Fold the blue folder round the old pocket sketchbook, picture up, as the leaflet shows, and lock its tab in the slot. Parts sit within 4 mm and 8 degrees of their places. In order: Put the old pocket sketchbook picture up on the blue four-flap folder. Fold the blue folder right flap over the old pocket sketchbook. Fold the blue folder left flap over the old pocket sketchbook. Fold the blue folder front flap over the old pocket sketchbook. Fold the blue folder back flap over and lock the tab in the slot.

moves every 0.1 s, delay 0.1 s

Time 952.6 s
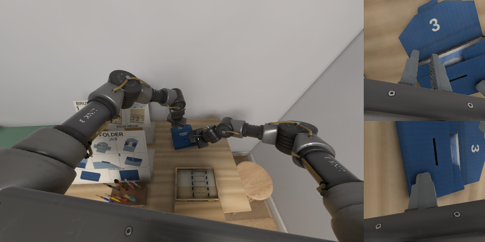C549 R514672354458585532472454584000e595589307 L490665375498598520591511459019e448561337

L499502523505518503500e498505499
L501504525505518503500e504507499
L503506526505519503500e504511498
L504508525505518503500e504514497
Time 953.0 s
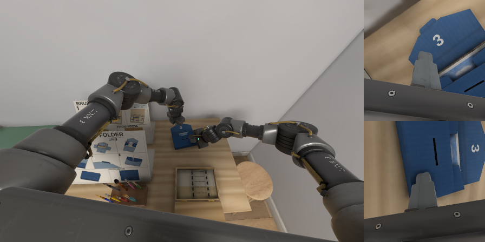C549 R514673354458585532472454584000e595589307 L489665385501596528574519435000e447563337

L504509525505518503500e507516497
L505511524505518503500e509518496
L506511522505518503500e507516494
L506512517505518502500e504516496
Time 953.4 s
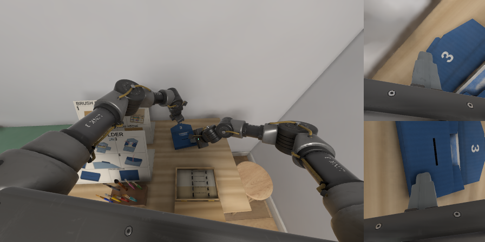C549 R514672354458585532472454584000e595589307 L491668395504594534554527420000e450570335

L504512513504517502500
L502510508504514502500
L502506505503509501500
hold
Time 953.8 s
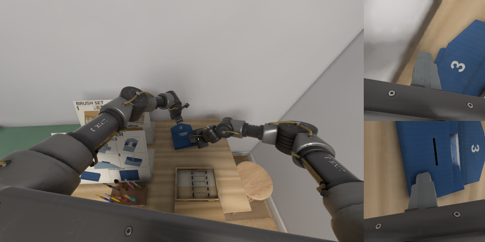C549 R514672354458585532472454584000e595589307 L493672400510592538532533411000e452575334

L500502501
hold
hold
hold
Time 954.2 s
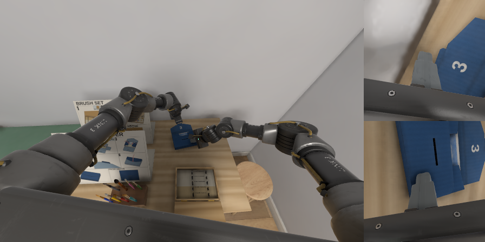C549 R514672354458585532472454584000e595589307 L493673400511591539530535411000e451575334

hold
L500502502
L500503503
hold
L500502502
hold
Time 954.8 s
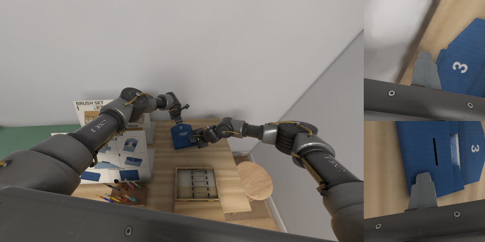C549 R514672354458585532472454584000e595589307 L493673400511591539530535411000e452575334

hold
L500508501
L500515500
L500516498
L501511498
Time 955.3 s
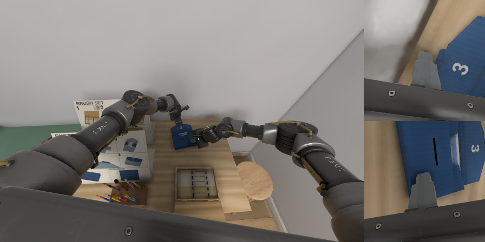C549 R514672354458585532472454584000e595589307 L493676400511591539530534411000e453578333

L501506496
L501503494
L501500495
L501498498
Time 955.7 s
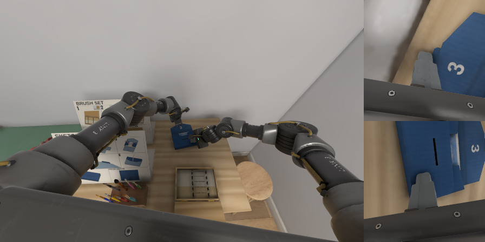C549 R514673354458585532472454584000e595589307 L493678398511591540530535411000e452579333

L501495498
L501493498
L502493497
L502495496
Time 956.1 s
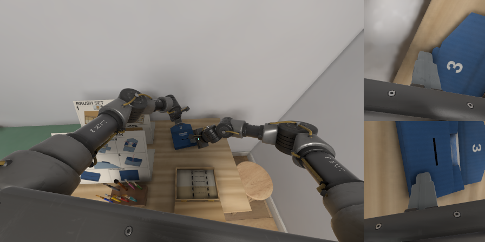C549 R514672353458585532472454585000e595589306 L493676398511591540530535411000e450576334

L503498494
L503502494498500500500
hold
L501503499
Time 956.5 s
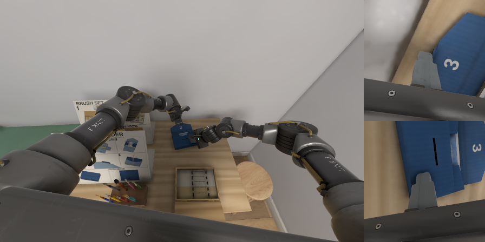C549 R514672353458585532472454585000e595589306 L493674396510591539530535411000e449574334

L499503507497500499500
L497504514494500498500
L498507513493500498500
L499509507493500498500
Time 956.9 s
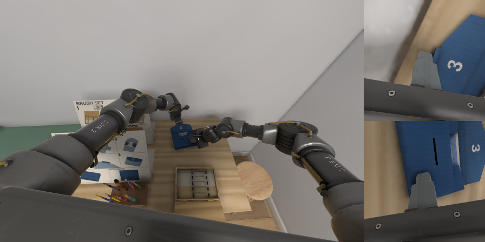C549 R514672354458585532472454584000e595589307 L493675399512593534530530409000e452576333

L501509501
L500505500
L501503497
L501502496
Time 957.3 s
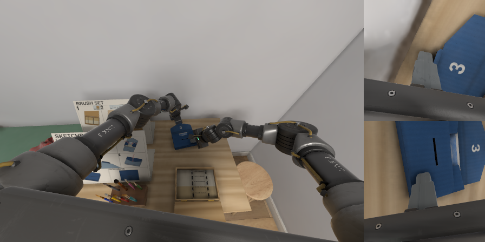C549 R514672354458585532472454584000e595589307 L493677399513595530531525408000e457581331

L502500495
L502499494
L502498493499500499500
L502499493
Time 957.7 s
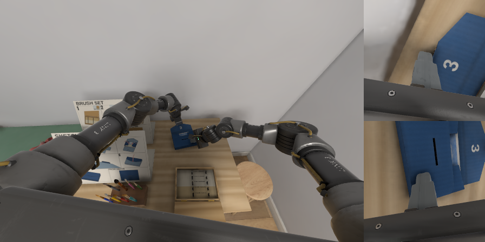C549 R514672354458585532472454584000e595589306 L493677396513594530531525408000e454578332

L502502494
L502506494
L502507494
L501506497
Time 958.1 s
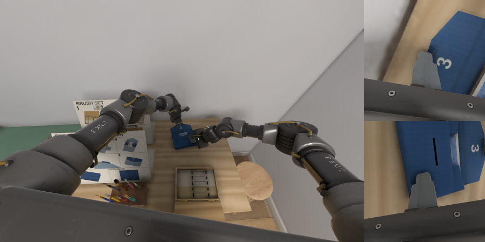C549 R514672354458585532472454585000e595589307 L494677394514594530531525408000e451577333

hold
L500502501
L499496504
L498490507
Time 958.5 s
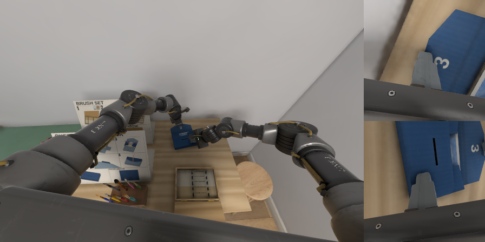C549 R514672354458585532472454584000e595589307 L494678393514594530531524408000e451578333

L497489514
L496493518
L497497514
hold
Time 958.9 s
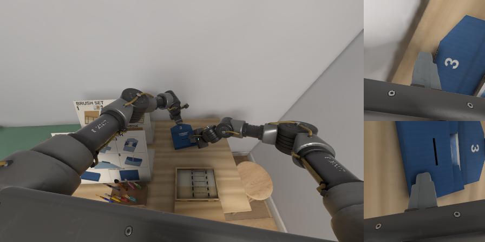C549 R514672354458585532472454584000e595589307 L493673398514595529531524408000e452576333

hold
hold
L500501502
hold
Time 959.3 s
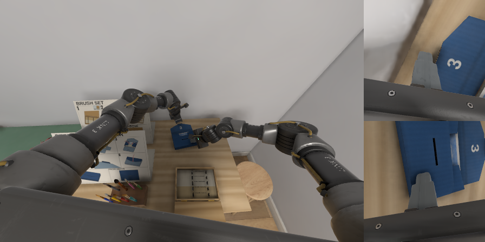C549 R514672354458585532472454584000e595589307 L493673398514595529531524408000e453576333

L501505501
L501512499
L501516498
L500514498
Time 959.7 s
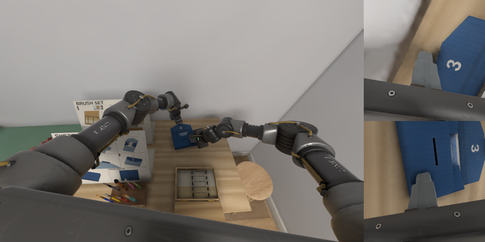C549 R514672354458585532472454584000e595589307 L493676398514595529531524408000e454578333

L501508497
L502504495
L502501495
L501500497
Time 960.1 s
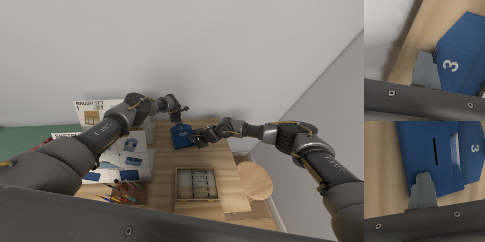C549 R514672354458585532472454584000e595589307 L493678396514594530531524408000e454580332

L501497499
L501493498
L502488496
L502485494
